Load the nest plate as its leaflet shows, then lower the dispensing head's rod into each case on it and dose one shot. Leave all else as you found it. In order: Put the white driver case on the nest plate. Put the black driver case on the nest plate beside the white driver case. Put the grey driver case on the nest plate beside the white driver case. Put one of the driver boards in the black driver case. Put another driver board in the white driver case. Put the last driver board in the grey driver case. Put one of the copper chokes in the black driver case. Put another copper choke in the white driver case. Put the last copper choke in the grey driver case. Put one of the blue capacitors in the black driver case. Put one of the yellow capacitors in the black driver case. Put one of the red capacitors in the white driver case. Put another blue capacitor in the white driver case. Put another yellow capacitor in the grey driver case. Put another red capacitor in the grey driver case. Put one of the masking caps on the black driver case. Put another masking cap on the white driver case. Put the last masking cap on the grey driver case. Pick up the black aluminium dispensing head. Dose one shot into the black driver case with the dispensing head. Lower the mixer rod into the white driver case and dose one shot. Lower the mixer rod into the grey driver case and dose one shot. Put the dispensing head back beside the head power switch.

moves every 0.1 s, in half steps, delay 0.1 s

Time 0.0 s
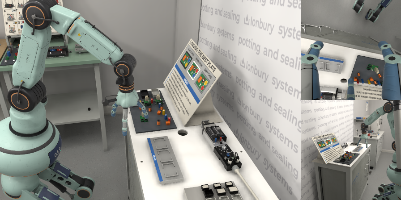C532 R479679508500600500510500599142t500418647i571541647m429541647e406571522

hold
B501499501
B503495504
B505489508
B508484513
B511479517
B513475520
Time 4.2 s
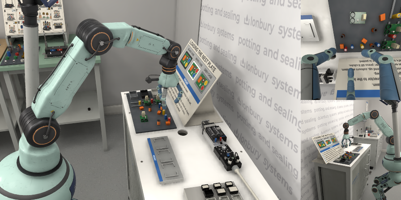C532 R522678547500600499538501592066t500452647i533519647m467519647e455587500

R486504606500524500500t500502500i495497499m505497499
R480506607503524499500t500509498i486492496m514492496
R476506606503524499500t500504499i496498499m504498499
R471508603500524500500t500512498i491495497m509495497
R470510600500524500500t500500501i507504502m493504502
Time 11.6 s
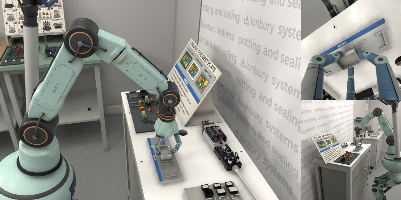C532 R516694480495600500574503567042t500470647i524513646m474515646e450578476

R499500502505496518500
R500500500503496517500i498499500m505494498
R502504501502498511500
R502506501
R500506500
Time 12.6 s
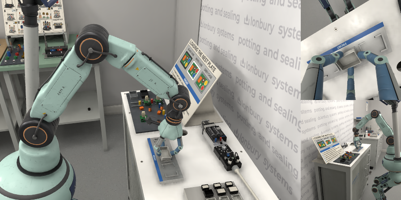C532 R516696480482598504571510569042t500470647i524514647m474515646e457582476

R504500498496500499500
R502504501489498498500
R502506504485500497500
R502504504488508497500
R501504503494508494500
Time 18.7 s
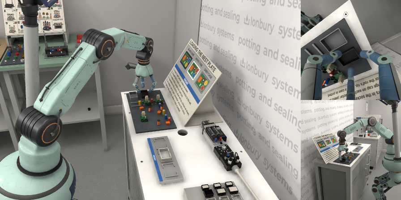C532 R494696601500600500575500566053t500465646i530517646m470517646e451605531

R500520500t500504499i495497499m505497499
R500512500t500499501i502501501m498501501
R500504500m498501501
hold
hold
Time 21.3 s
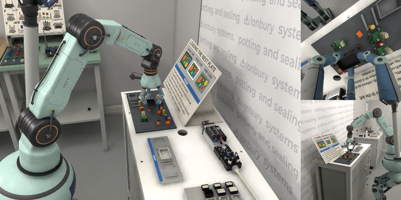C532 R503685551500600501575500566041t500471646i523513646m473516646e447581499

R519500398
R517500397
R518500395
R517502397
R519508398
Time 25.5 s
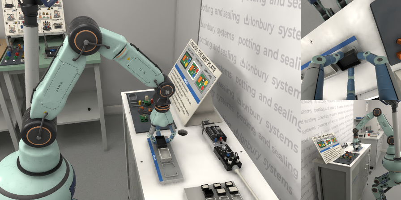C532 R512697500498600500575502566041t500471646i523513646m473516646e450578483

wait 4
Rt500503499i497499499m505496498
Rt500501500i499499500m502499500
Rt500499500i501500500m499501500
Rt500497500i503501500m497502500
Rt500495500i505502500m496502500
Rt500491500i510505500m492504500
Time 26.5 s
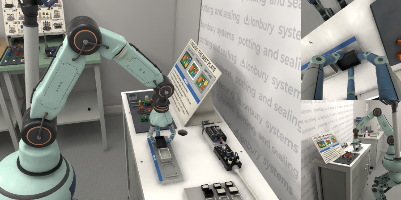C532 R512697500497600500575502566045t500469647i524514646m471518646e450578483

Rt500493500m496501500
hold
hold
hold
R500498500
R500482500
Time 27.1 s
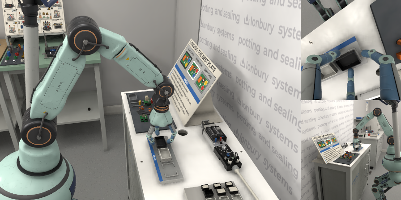C532 R512697500497600500575502566061t500462647i533519646m466519647e450578483

R501466503
R495452518
R489448536
R484460550500490500500
R481480559500480500500
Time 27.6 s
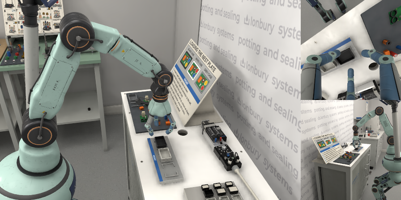C532 R510687505498600500574502567061t500461647i533519646m466519647e444575482

R477490568502472501500
R472494580502468501500
R470498590501466498500
R468500596501466498500
R466500600502468501500
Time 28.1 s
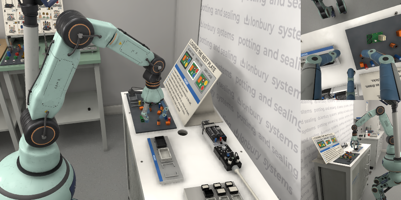C532 R503684526499600499553501585061t500461647i533519646m466519647e442575487

R465502601502468501500
R468502601503468499500
R466500600503468499500
R466500600503468499500
R466500600502468501500
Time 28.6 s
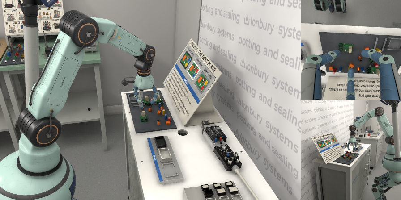C532 R494684554499600499525501597061t500461647i533519646m466519647e443578498

R468500601502468501500
R467502598503468499500
R470502586503468499500
R477502568501468498500
R484504550501470498500
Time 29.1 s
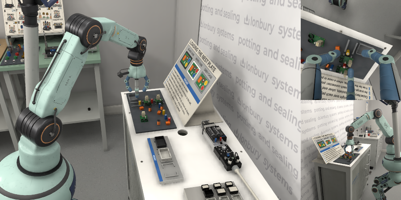C532 R485685579500600499495500600061t500461647i533519646m466519647e444584512

R488506537502478501500
R485510545502488501500
R483518556
R485526545
R491526525
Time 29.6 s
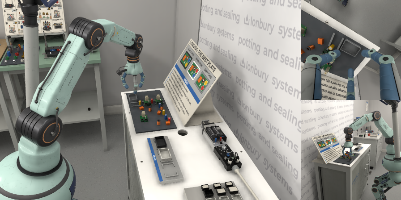C532 R481688592500600499481501598061t500461647i533519646m466519647e444590521

R495516511
hold
hold
hold
hold
R500500486
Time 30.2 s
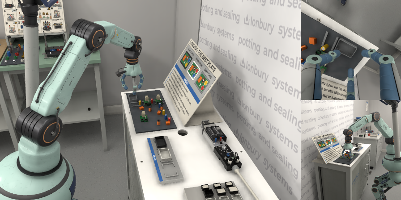C532 R480691594500600500481500598061t500461647i533519646m466519647e444593524

R499502473
R499504466
R498512463500502500500
R499524476
R500534493
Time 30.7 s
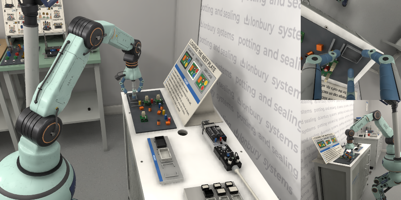C532 R480693587500600500482500598061t500461647i533519646m466519647e444589520

R500532500
R500524500
R498512499
hold
R500500500
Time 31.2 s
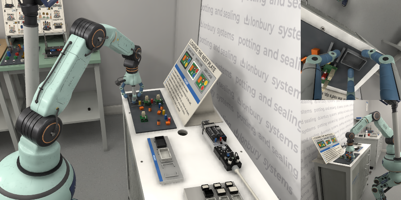C532 R479699587500600500482500598061t500461647i533519646m466519647e445591521

hold
Rt500505500i496498500m504498500
hold
Rt500505500i496498500m504498500
Rt500505500i496498500m504498500
Rt500505500i496498500m504498500
Rt500505500i496498500m504498500
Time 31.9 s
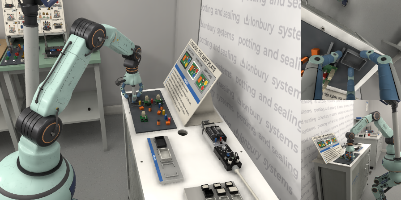C532 R480699587500600500482500598050t500468647i529517646m470517647e445591521

Rt500505500i497498500m504498500
Rt500505500i501500500m501500500
Rt500501499i498499499m502499499
Rt500503498i494496498m506496498
R500498500i493496498m507496498
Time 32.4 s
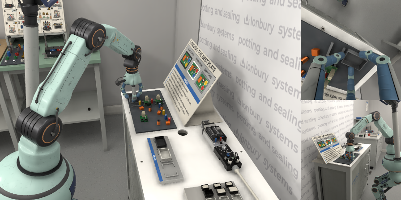C532 R480699587500600500482500598043t500474647i527516646m473516647e445591521

R500480500t500503499
R501460498m506498498
R505446482i494498498
R512440460
R523452429
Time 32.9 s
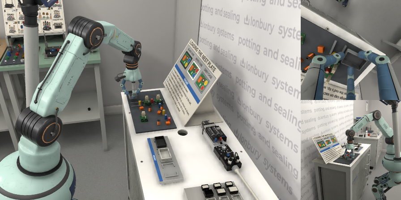C532 R480692585500600500482500598041t500474646i526514646m474514646e443588518

R531474405
R535490396
R534496393
R534498393
R534500393
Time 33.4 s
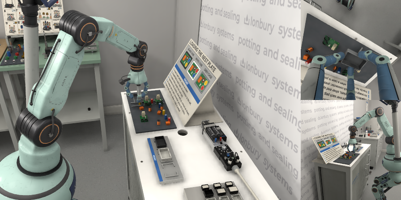C532 R488685561500600501482499598041t500474646i526514646m474514646e441579501

R534500393i493499499
R534500393
R533500395
R534500393
R534500393
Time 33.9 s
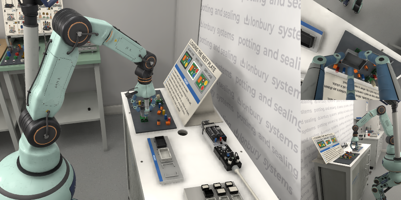C532 R498685529500600501482499598041t500474646i526515647m474515646e439573486

R534500393
R536500394t500502500m507499499
R534500393
R533500395i493497498m507499498
R535500392
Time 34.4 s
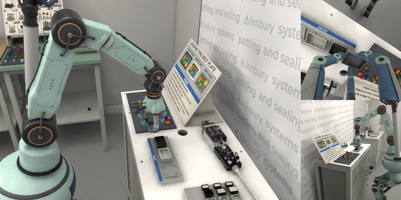C532 R506685502500600501482499598041t500474646i526515647m474515647e439572481

R536500394500498500500i494498498
R537502393
R536506394498500499500
R535510396i493498498
R530522407
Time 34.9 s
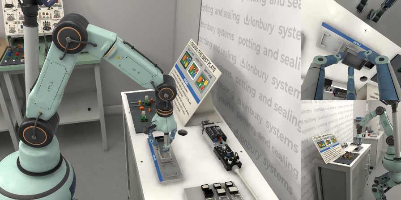C532 R515685473500600501481499598041t500474646i526515646m474515646e443574474

R525532425
R515538459
R505536484
R501522498
hold
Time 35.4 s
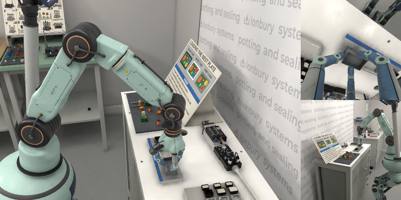C532 R520693457500600501481499598041t500474646i526515646m474515646e452579469

hold
R500500500
Ri493499498
Rt500501500
hold
Ri493498498
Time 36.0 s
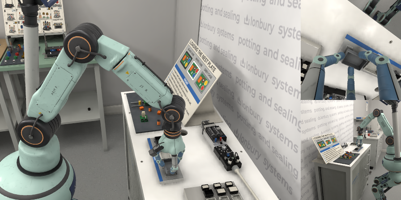C532 R520694457500600500481500598041t500474646i526515646m474515646e452579469

hold
hold
R500500500498500503500
R500500500493502507500
R503500499491504511500
R500500500490504512500
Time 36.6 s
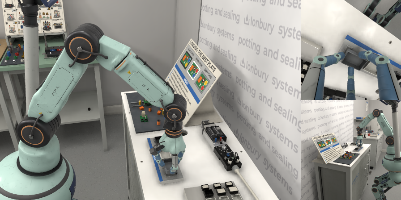C532 R520694457496600497482502598041t500474647i526515646m474515646e453580470

R501500498488504511500
R501498498488504511500
R502500501492504509500
R502504501
R500506500
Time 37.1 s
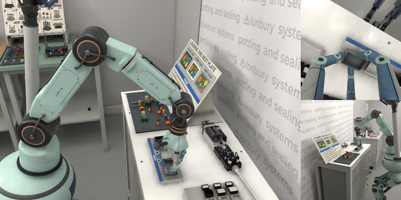C532 R521694457487598489485510598041t500474647i526515646m474515646e458582471

R498508499t500502499
R500506500
R502504504
R504502505
R504500505
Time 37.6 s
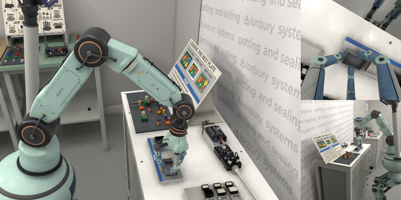C532 R521695457487598489485510598041t500474646i526515646m474515646e459583471

R502502504503500502500
R502504501511502502500
R502506497515498503500
R504504498513492502500m506499499
R503502499508492495500
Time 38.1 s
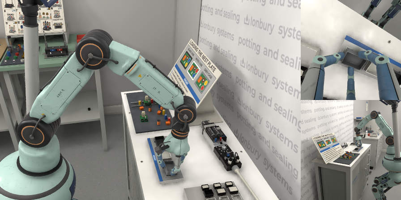C532 R521696457485599496484502599041t500473646i526514646m474515646e460584470

R498502499505496489500
R497504498504500483500
R496504499503502481500
R496504499503500485500
R497504498
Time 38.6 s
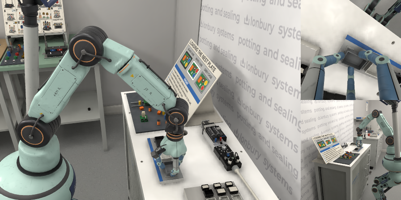C532 R521697457497600499481500598041t500473646i527515646m475515646e456581469

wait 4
Rt500501500i496499499m503499499
Rt500499500i500499500m501500500
Rt500498500i502501500m498501500
Rt500496500i504502500m497502500
Rt500490500i507505500m493505500
Ri506504500m494504500
